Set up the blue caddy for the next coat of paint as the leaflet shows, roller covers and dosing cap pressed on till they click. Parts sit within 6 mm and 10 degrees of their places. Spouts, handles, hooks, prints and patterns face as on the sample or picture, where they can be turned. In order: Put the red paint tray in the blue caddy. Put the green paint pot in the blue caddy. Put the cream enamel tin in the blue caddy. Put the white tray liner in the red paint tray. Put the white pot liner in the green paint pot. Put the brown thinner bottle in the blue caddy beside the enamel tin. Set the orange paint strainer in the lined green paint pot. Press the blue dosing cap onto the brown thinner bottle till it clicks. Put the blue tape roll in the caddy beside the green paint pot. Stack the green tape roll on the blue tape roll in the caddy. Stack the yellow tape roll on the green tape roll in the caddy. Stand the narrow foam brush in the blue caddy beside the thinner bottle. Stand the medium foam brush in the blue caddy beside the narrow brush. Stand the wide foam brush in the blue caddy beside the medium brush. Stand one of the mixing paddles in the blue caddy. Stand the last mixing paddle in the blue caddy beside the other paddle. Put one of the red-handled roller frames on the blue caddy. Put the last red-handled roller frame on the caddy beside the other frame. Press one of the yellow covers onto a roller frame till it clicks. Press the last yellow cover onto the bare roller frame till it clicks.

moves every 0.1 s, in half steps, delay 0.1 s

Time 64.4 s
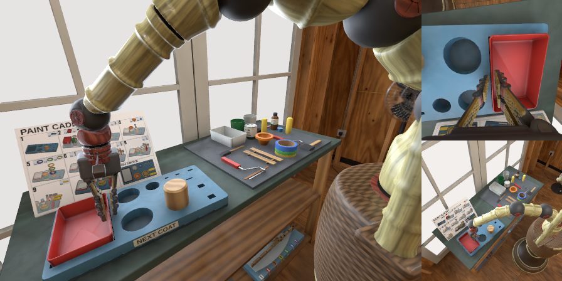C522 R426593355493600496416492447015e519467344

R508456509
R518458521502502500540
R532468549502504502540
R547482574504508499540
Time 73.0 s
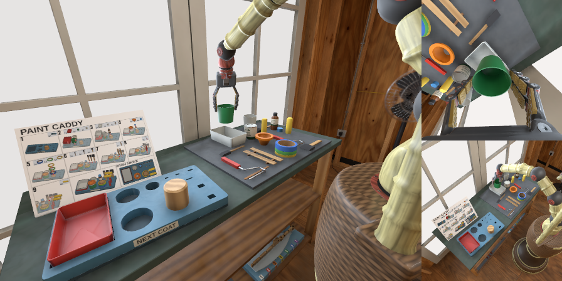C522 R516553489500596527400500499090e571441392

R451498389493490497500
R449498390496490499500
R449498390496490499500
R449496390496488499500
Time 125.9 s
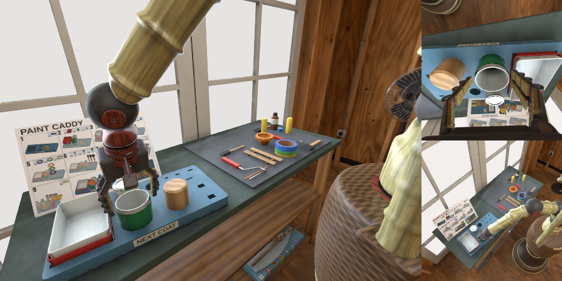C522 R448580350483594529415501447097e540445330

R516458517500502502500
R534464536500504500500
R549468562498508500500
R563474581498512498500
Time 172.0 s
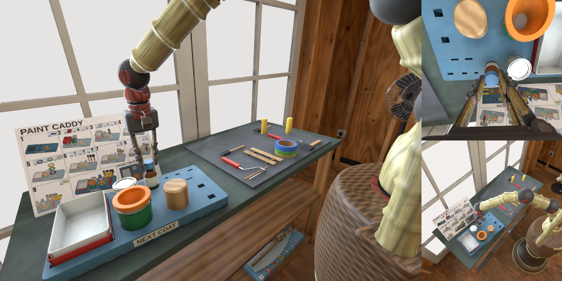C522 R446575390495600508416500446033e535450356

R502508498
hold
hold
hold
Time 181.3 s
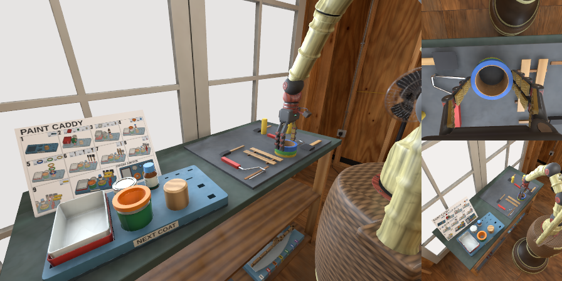C522 R589594460500600500422500437096e601441398

hold
R500484498500500500497
R497468495
R480454484500498500500
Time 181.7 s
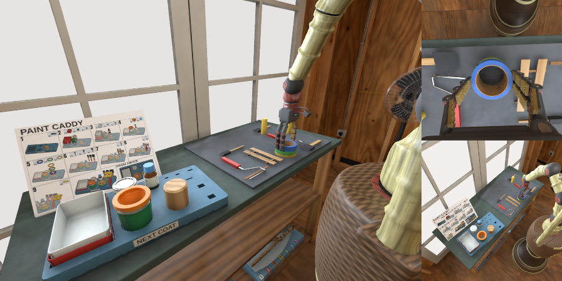C522 R589591460500600500422500437095e601439396

R460450463500494500500
R436448446500490500500
R422448436500488500500
R417450431500486500500
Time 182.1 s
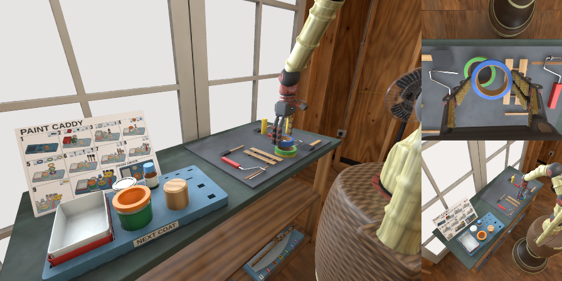C522 R578582451500600500426500433095e597432386

R414452429500486500500
R414456427498486502500
R412460426498488502500
R412466426498486502500
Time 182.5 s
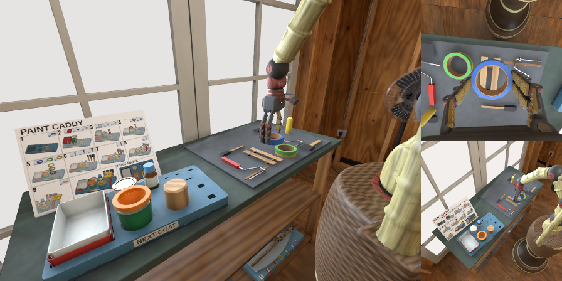C522 R560574437500600501432501426095e592426374

R411470424498486500500
R411476424498486500500
R409482424498488502500
R409490422496486503500
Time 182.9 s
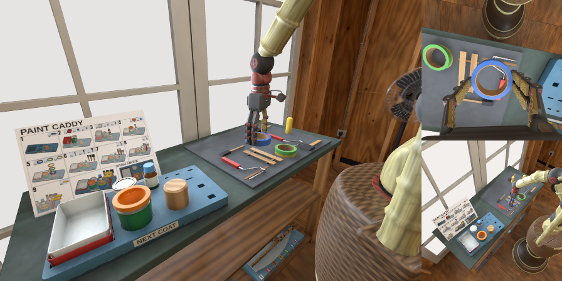C522 R542569423501600501439501421095e586424365

R407492423496486503500
R407496423498486502500
R407496423498488502500
R409498420498486502500
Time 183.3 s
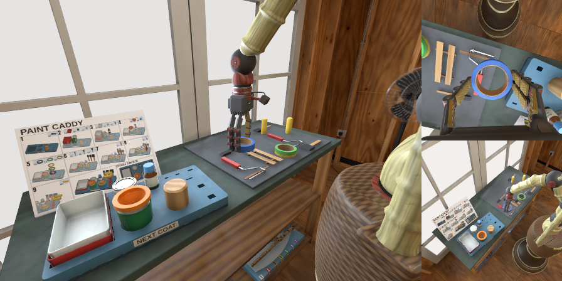C522 R526569409501600501446501416095e581424361

R409496422498486502500
R409496422498486502500
R407496423498488502500
R407500423498486500500
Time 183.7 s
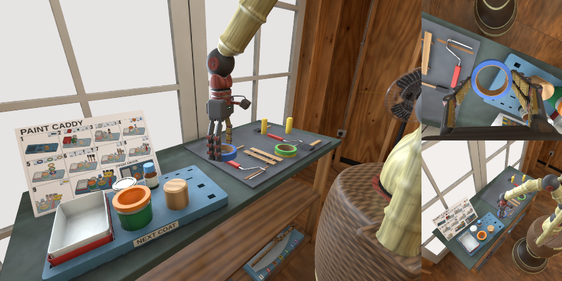C522 R505569392501600501455501411095e570426355

R407502423498486500500
R409506422498486502500
R409508424498488502500
R417512431498488502500
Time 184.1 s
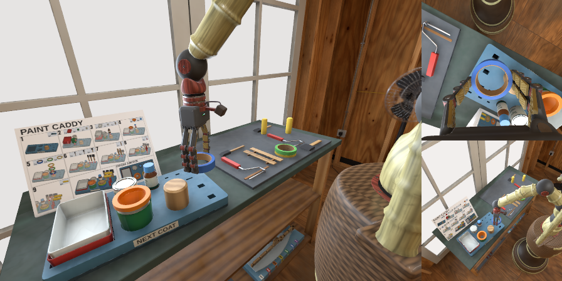C522 R489570379501600501462501407095e562429351

R427514439498488502500
R448512455498492502500
R465508470498496502500
R482504483498498502500
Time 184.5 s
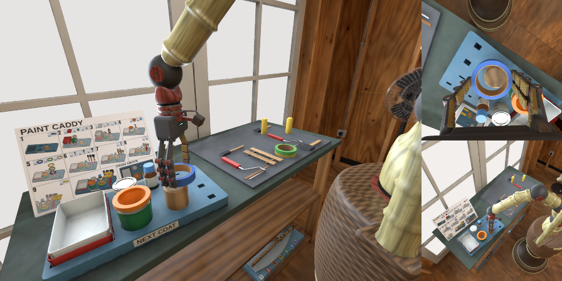C522 R474573368501600500469500405095e551435347

R492500491
R499498496
hold
hold
hold
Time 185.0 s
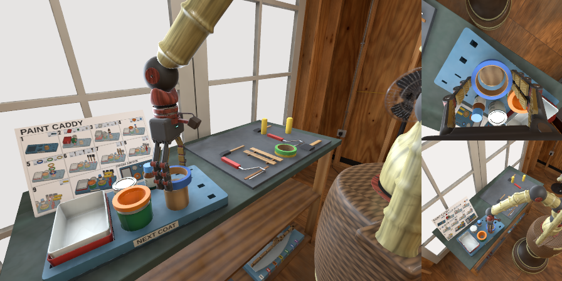C522 R473574367500600500469500405095e550435347

hold
hold
R504496501
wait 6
R502506498
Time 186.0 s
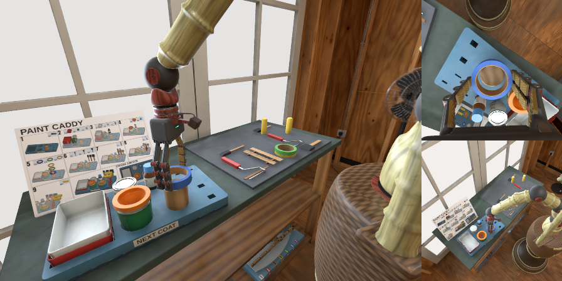C522 R473574367500600500469500405095e550435347

R502518498500498502500
R502528498
R502532500
R502542500
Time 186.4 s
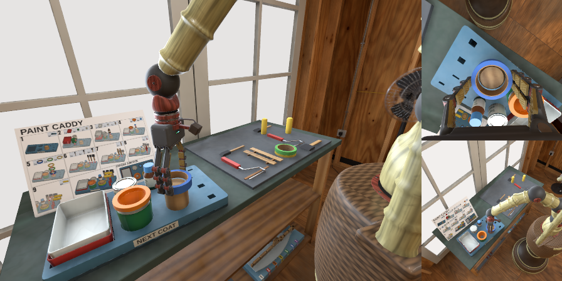C522 R473579367500600500470500405095e548438348

R504552499
R504556497
R502552500
R502538500
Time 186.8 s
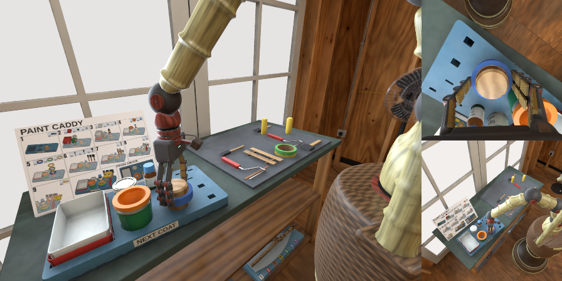C522 R473589367500600500470500405095e544442349

R504524499
R504508497
hold
hold
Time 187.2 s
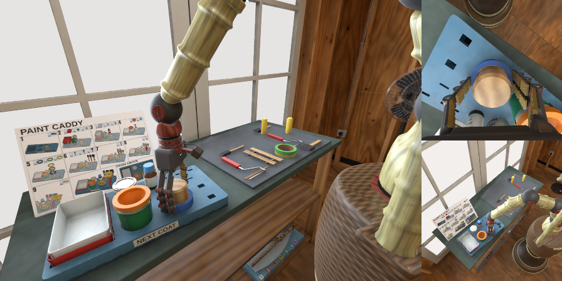C522 R473594367500600500470500405095e541446349

hold
R504498499500500500517
hold
hold
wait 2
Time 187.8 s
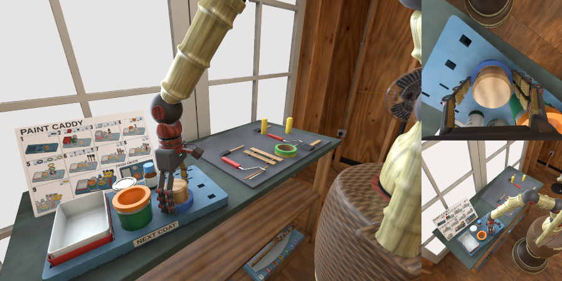C522 R473594367500600500470500405099e541446349

hold
hold
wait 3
R502482498
R502462498500502500500
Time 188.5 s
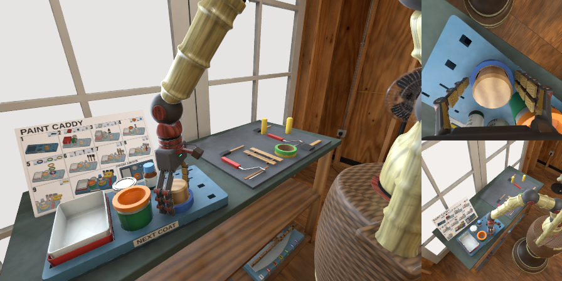C522 R473594367500600500470500405112e541445349

R502430500500504500500
R511410504500506500503
R527404521500510500503
R551416539500512500500
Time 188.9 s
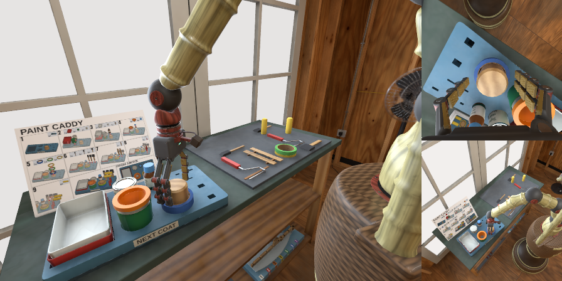C522 R474581368499600500467500406112e550437348

R573440557500514500500
R585460567500514500503
R592480573500514498500
R595490575500514498500
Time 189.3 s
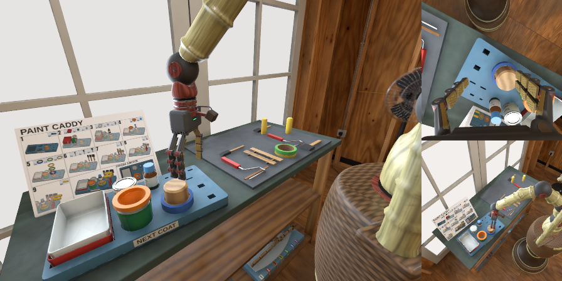C522 R488570379498600499458499409115e563429352

R595496575502512498500
R597498574502512498500
R597498574502512498500
R597498574502512498500
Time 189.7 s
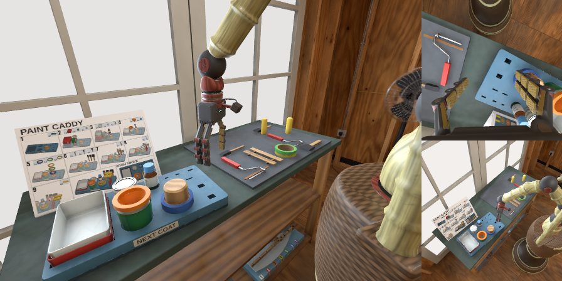C522 R507570394499600499451499413115e573426356

R595498575502512498500
R597498576502512498500
R597498576502512500500
R597498576502512500500
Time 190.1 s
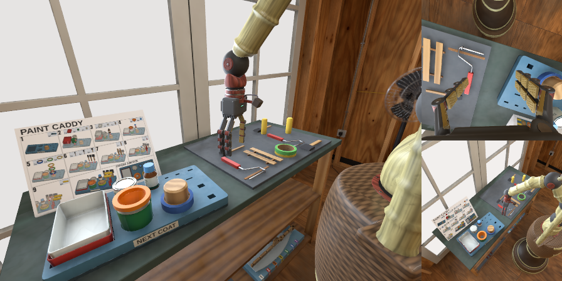C522 R525570409499600499444498417115e581424361

R595502575504512497500
R595504575504512497500
R595510575502512498500
R597514576502512498500
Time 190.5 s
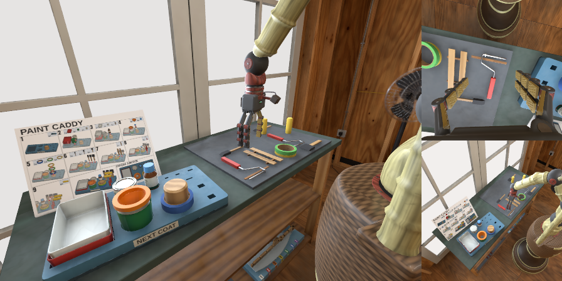C522 R544570424499600499437499422115e588425367

R595522575502512498500
R594526573502512498500
R592532573502512498500
R592536571502512498500
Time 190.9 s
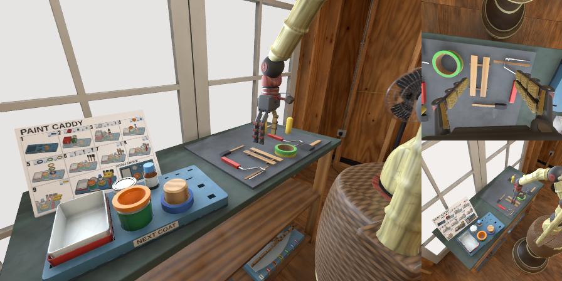C522 R562575438499600499431498428115e593428377

R590542572504514497500
R587546568504512497500
R580544564502510500500
R572538555502510500500
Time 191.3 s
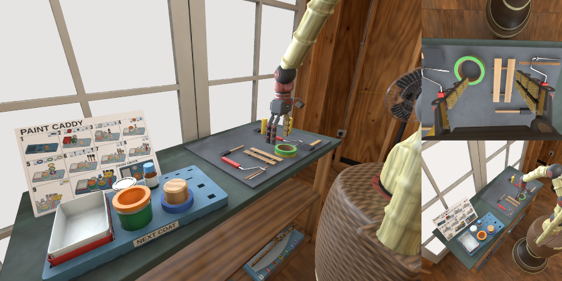C522 R579584452500600499425499434115e599435389

R555528542
R536518527502504498500
R519508515502502498500
R509502506
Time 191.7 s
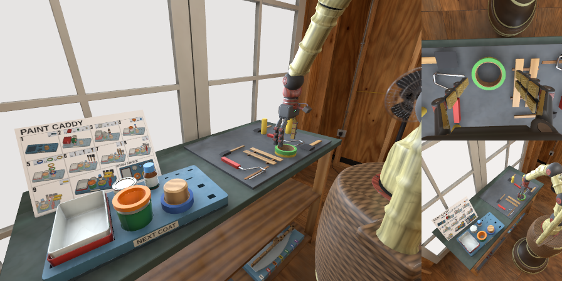C522 R588589459499600499422499437115e602438394

R504500501502502500500
hold
hold
hold
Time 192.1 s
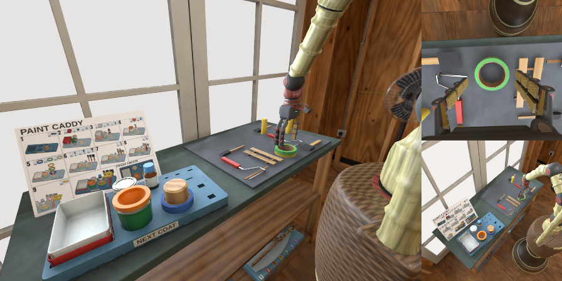C522 R589590461500600500421500438115e602439395

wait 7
R500506498
R500518498
R499532496
R502538498
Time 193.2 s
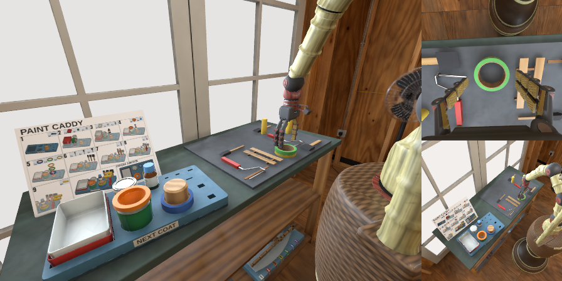C522 R589592460500600500421500438115e601441397

R502532498
R502520498
R502506498
R502500498
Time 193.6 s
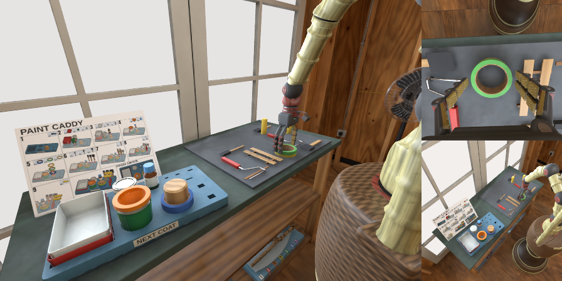C522 R589599460500600500421500438115e601444400

hold
R502498500500500500478
hold
hold
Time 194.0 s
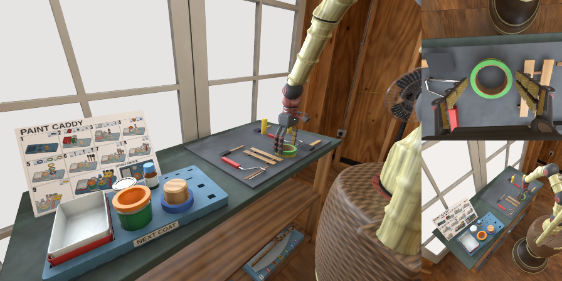C522 R589599460500600500421500438115e601444400

hold
hold
Re495496513
hold
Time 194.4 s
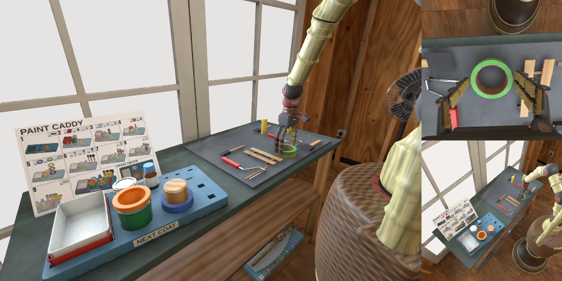C522 R589599460500600500421500438101e601444400

hold
hold
hold
hold
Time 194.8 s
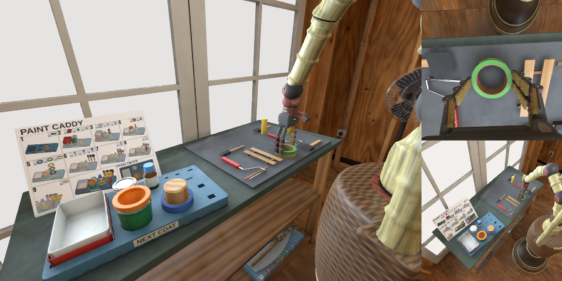C522 R589599460500600500421500438095e601443401

hold
R500484498
R497468495500498500500
R480450482502496500500
R460444461500494500500
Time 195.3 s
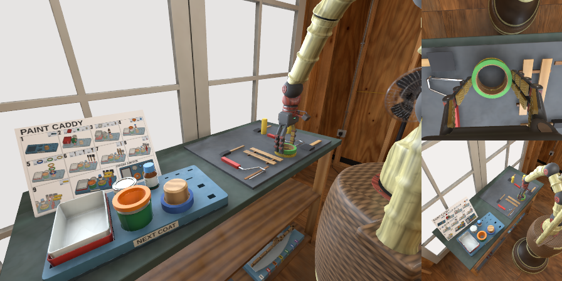C522 R589595460500600500422500438095e600440397

R436438446500490500500
R424440436498488500500
R417440433498486500500
R417442431498486500500
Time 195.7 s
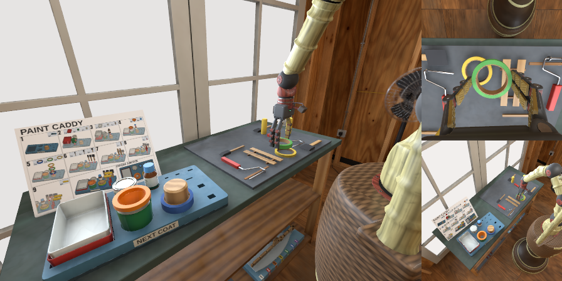C522 R578585451500600500425501433095e597434388

R417446431500486502500
R416452427498486502500
R414458426498486502500
R410464426498488500500
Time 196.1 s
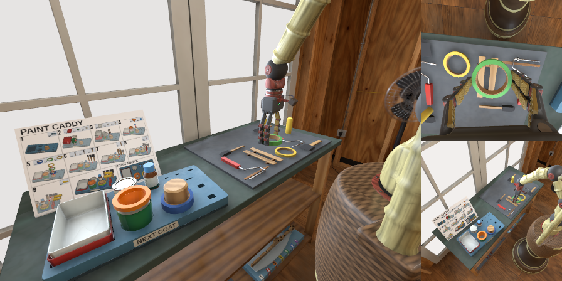C522 R561575437500600501432501427095e592427375

R409474424498486500500
R407480423498486500500
R407486423498486502500
R407490423498486502500
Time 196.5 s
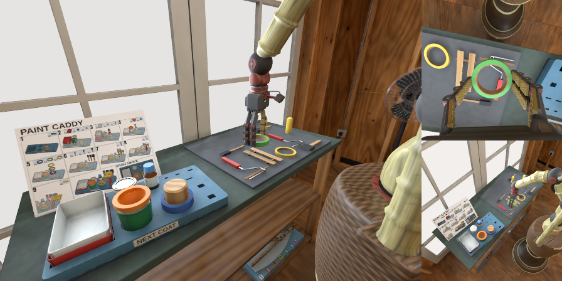C522 R540570421501600501440501420095e585424364

R409494422496486503500
R407496421496488503500
R407498421498488502500
R407498423498486502500
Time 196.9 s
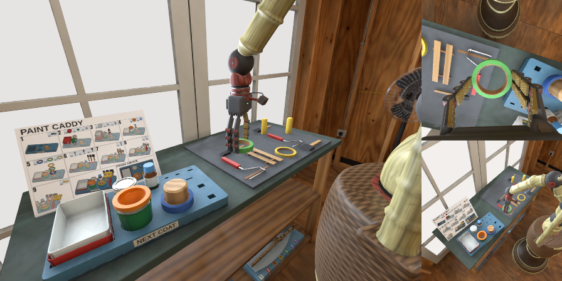C522 R524569408501600500447501415095e579424360

R407496423498486502500
R407496423498486502500
R407498421498486502500
R407502421498486502500
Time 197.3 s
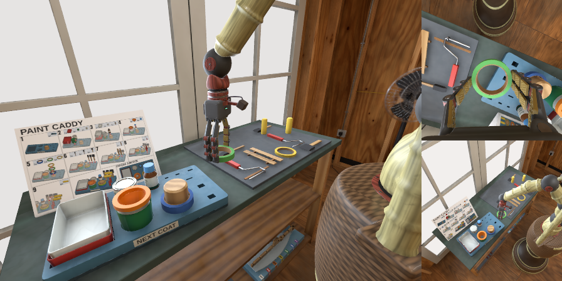C522 R503569391501600501456501410095e568427354

R407506423498488502500
R409510424498488502500
R414512429498488500500
R424514438498488502500
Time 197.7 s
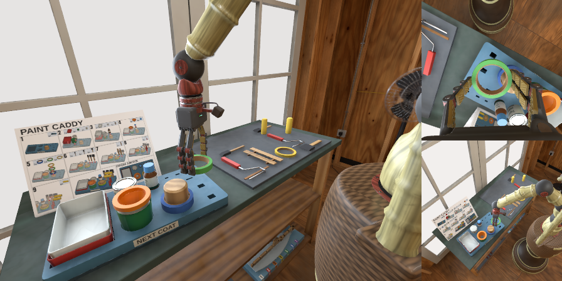C522 R484571376501600500463501407095e556432349

R446512454498492502500
R467510468498494502500
R482504483
R490500492
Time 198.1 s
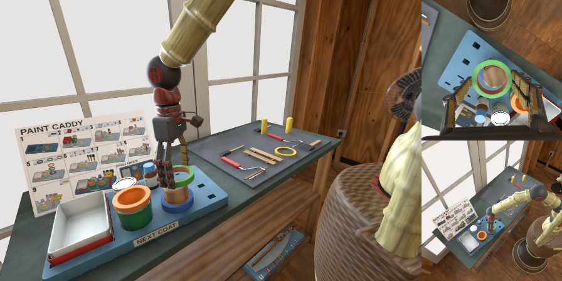C522 R474574368501600500469500405095e550435347

hold
hold
hold
hold
hold
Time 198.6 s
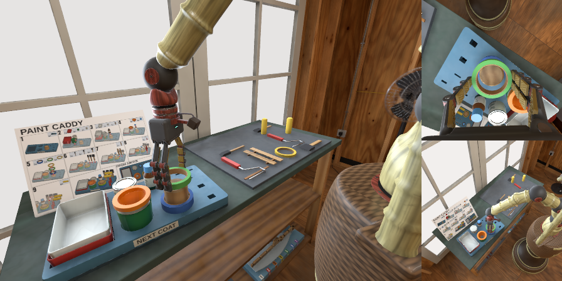C522 R473574367500600500469500405095e550436347

R504496499
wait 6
R504506499
R504518499
R504528499
